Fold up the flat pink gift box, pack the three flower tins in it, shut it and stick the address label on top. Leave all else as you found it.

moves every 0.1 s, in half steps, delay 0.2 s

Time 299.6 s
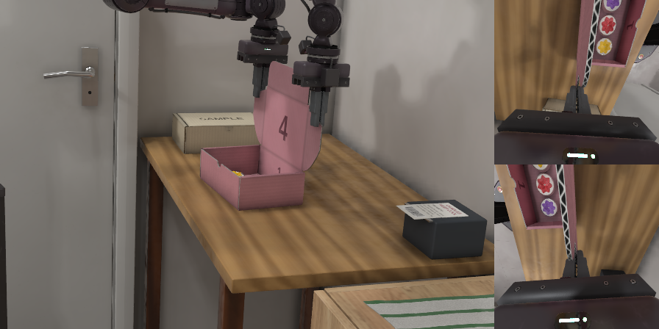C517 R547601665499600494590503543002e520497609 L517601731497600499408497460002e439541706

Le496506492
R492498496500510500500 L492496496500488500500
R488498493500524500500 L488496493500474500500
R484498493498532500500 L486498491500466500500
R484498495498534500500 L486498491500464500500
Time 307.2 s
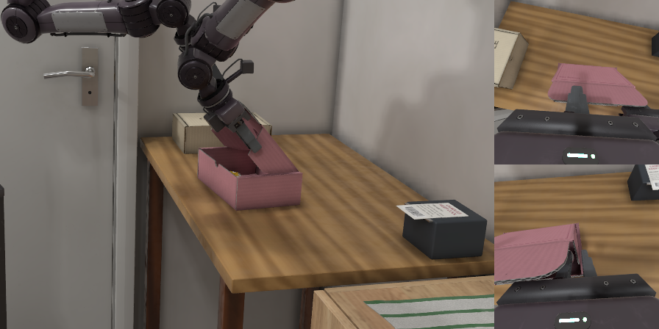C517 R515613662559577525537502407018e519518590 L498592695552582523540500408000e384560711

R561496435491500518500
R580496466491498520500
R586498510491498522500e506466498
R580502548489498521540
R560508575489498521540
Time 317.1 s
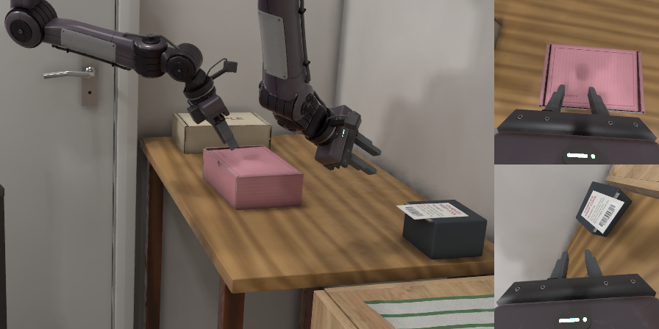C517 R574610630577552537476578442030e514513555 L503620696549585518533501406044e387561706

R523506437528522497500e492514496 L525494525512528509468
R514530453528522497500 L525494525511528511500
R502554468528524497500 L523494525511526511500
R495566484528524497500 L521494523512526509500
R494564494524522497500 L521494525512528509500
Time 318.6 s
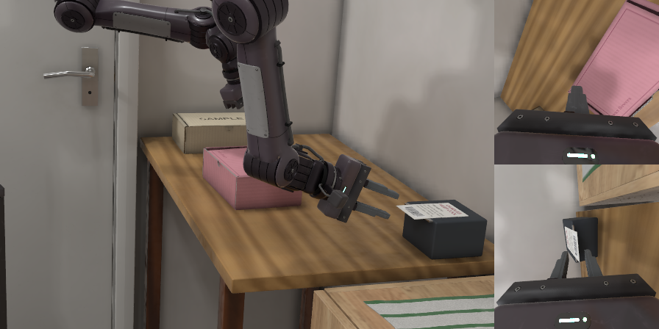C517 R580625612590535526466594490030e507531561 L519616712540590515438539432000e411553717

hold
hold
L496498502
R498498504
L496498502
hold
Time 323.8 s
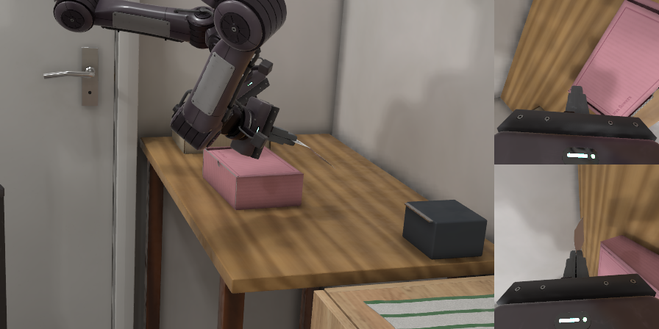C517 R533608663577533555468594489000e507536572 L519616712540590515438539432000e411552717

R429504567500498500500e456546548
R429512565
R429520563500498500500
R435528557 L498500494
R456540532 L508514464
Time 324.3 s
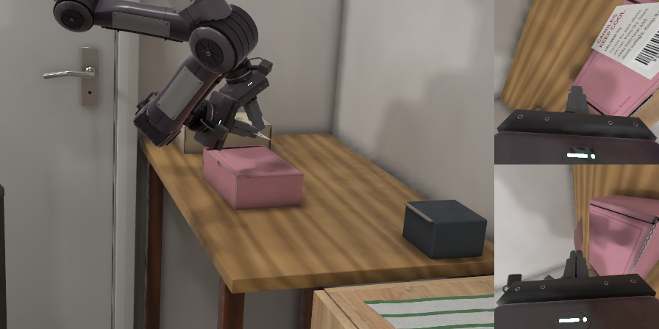C517 R513611681576533556467594488000e497548587 L519616712540590515438539432000e411552717

R478548507 L517530433
R488546493 L522536417
R489540489 L522532419
R490524492 L512518451
Re502498506
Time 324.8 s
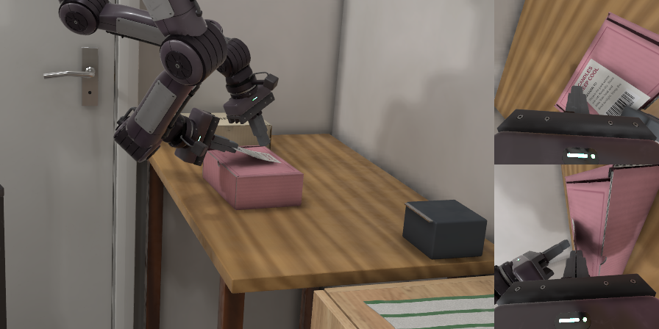C517 R505623687575533557468594488000e485556596 L523623698540591515438538432000e416553713

L496500502
R498498502
hold
hold
R502498496 L498498496
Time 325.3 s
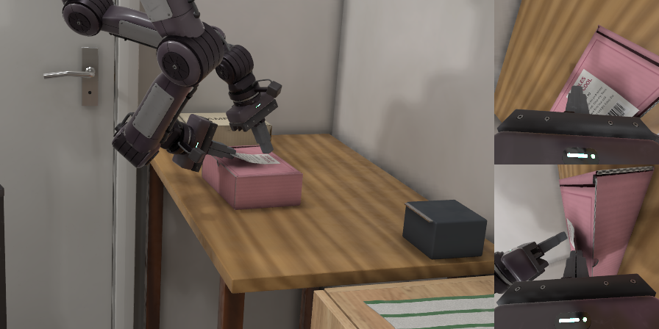C517 R504625687575533557467594488000e483556597 L524624694540590515438539432000e418553710

L498498496
R502500498
hold
hold
hold
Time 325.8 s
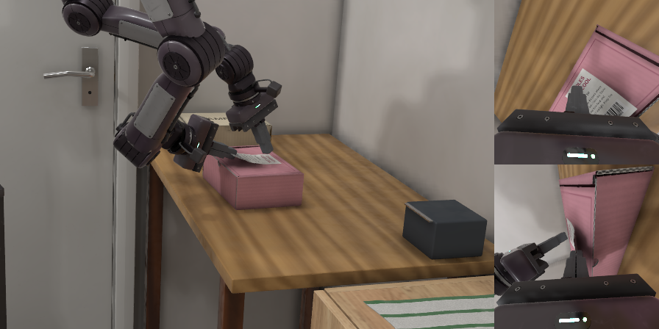C517 R504625686575533557467594488000e483556597 L524624694540590515438539432000e418553710

L496510498
R498498500500500500513 L496524498
L496526498
R492496498 L496520498
R463490486 L496518500
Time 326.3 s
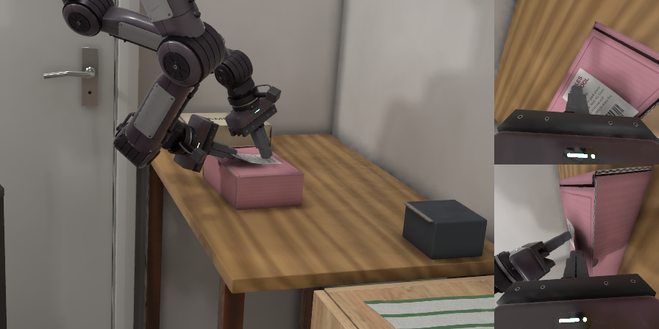C517 R505625686575533557467594488000e483556597 L523628693540590515438539432000e419553710

R435484469498500502540e477516475
R453482440495500512540e494512428 L496516500
R486482415493500524533e521494389 L496514498
R515480405491500528500 L492498498
R529480405489500527500 L484480493
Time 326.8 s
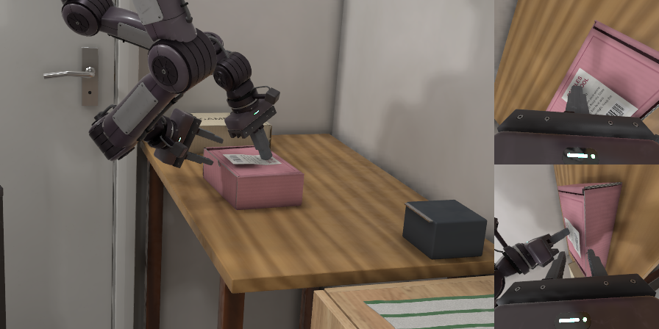C517 R494622677573540556461591485049e481558589 L523628693541590515439539432000e419553709

R533480407489500529500 L469478486
R530478409491500528500 L457486484
R528478409493500524500 L461506488
R526480415493500518500e528410413 L478520495
R519488447496500510500 L492528500
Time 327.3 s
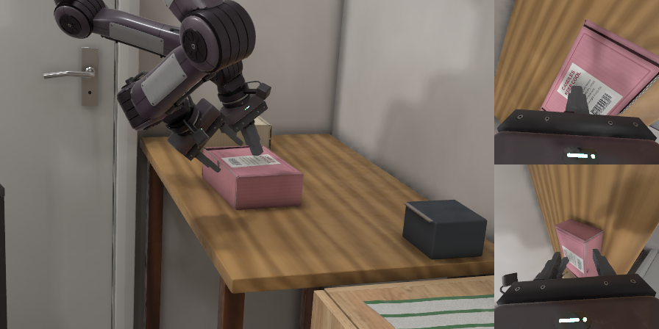C517 R503616651559563550438575477060e495543558 L517625691540590515438539432000e413555711

L498524500
L492500498
L484480495
L468476490
L455484484
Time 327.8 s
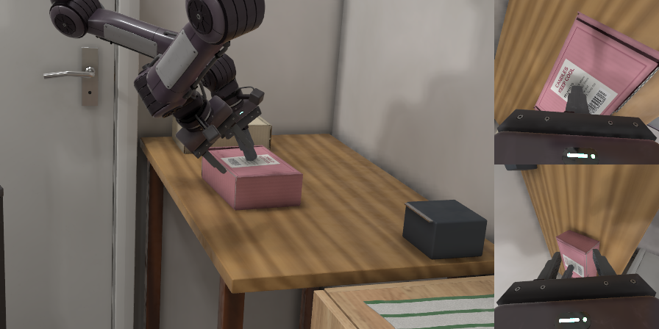C517 R506614642554568549433570475060e498531546 L514628690540590515438539432000e412555712

L461506486
L478520493e500496508
R498500500 L492528498
L500528502
L498522502
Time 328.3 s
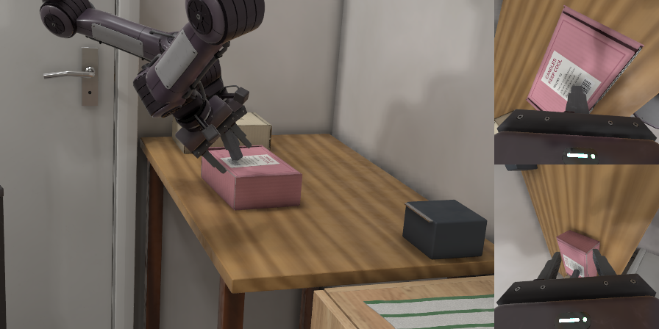C517 R506614641554568549434571475060e498531546 L507628687540590515438539432000e406556714

L498520502
hold
hold
hold
hold
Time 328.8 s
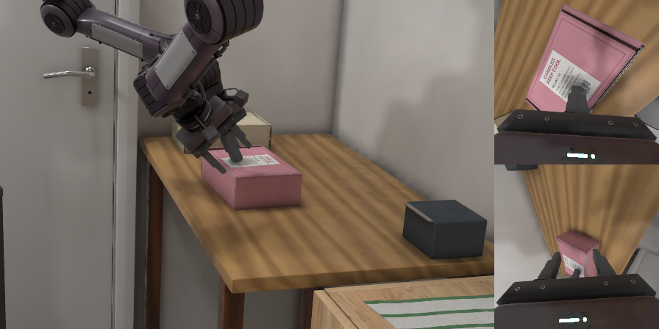C517 R506614641554568549434571475060e498531546 L507629687540590515439539432000e406555715

hold
hold
R500500502
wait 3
L498484502500500502540
L498448508500500502540
L497424522498500498540
L486424537498500498540
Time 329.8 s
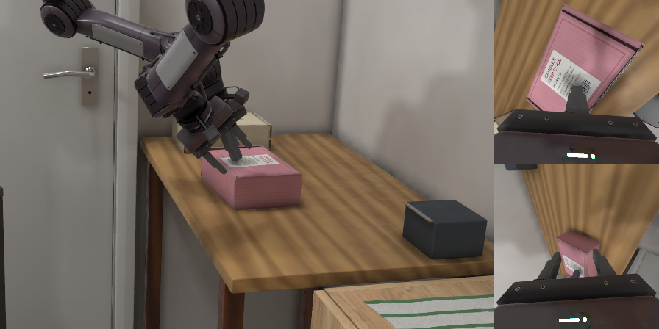C517 R506615642554568549433570475060e498531546 L507626687539591516438539432000e406556714

L481434551500500500540
L483444555500500500540
L490468536500500500540
L497490512500500500538
L500500502
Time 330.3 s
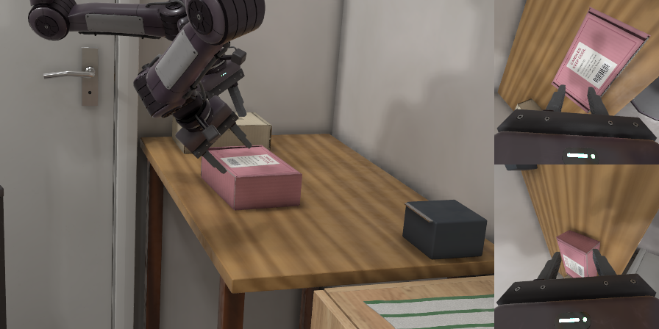C517 R506614642554568549434571475060e498531546 L504608699540590515438539431049e399557714

R500500500
hold
hold
hold
hold
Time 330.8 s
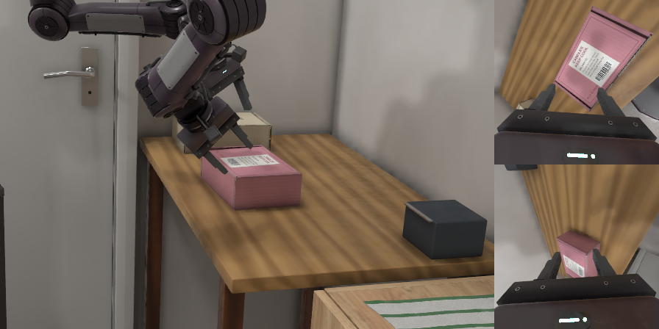C517 R506615642554568549434571475060e498531546 L504608699540591515438538431080e398558714

hold
hold
hold
hold
hold
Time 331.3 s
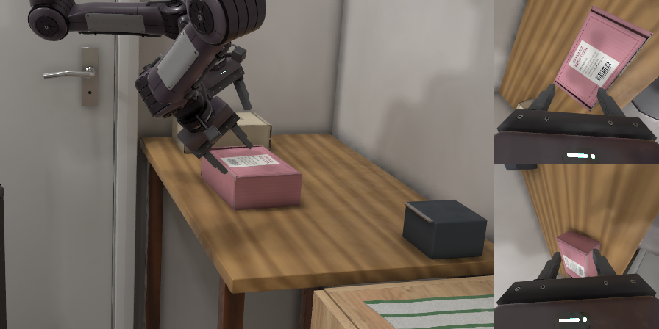C517 R506615642554568549434570475060e498531546 L504608700540591515438538431080e398558714

hold
hold
hold
hold
hold
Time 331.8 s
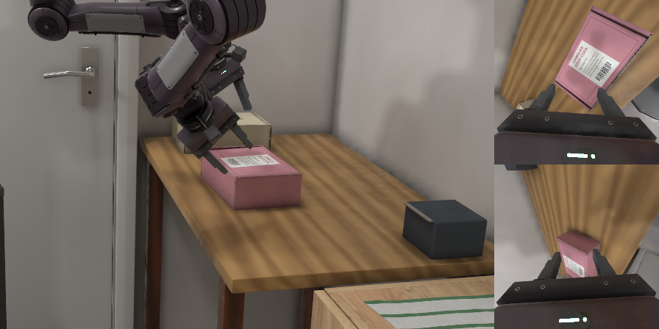C517 R506615642554568549434571475060e498531546 L504608699540591515438538431080e398558714

done
